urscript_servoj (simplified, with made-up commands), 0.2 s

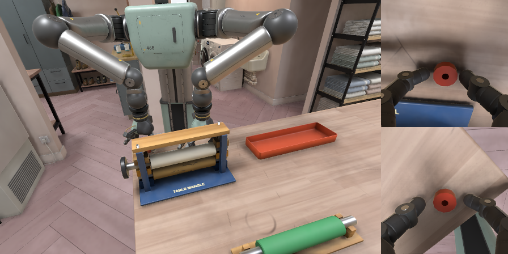R joints 98 12 -125 112 -56 -5 -62, 403 -51 26, -1 0 -100, -37 -93 0, 45, tips 0 -32 145, 23 103 129, 0 30 146, -23 102 129. L joints 95 39 -126 124 -60 -14 104, 380 193 21, -1 0 -100, -41 91 1, 34, tips 0 27 144, 23 -101 131, 0 -25 146, -23 -100 131. Torso joints 855. Base. Camera 1071 243 544, -85 -12 -52, -11 99 -5
right: servoj([1.7038, 0.2103, -2.1871, 1.9563, -0.9760, -0.0832, -1.0855])
right: rq_move(164)
right: set_thumb([0.000, -0.032, 0.145])
right: set_index([0.023, 0.103, 0.129])
right: set_middle([0.000, 0.030, 0.146])
right: set_ring([-0.023, 0.102, 0.129])
left: servoj([1.6530, 0.6793, -2.1961, 2.1587, -1.0498, -0.2484, 1.8194])
left: rq_move(186)
left: set_thumb([0.000, 0.027, 0.144])
left: set_index([0.023, -0.101, 0.131])
left: set_middle([0.000, -0.025, 0.146])
left: set_ring([-0.023, -0.100, 0.131])
set_torso([0.855])
set_base([0.000, 0.000, 0.0000])

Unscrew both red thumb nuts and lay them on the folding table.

right: servoj([1.7447, 0.2122, -2.1797, 1.9844, -0.9801, -0.0559, -1.0626])
right: rq_move(140)
right: set_thumb([0.000, -0.039, 0.145])
right: set_middle([0.000, 0.037, 0.146])
right: set_ring([-0.023, 0.102, 0.130])
left: servoj([1.6881, 0.6901, -2.1795, 2.1888, -1.0783, -0.2210, 1.8424])
left: rq_move(156)
left: set_thumb([0.000, 0.035, 0.145])
left: set_index([0.023, -0.103, 0.129])
left: set_middle([0.000, -0.033, 0.147])
left: set_ring([-0.023, -0.102, 0.129])
set_base([0.000, 0.000, 0.0002])
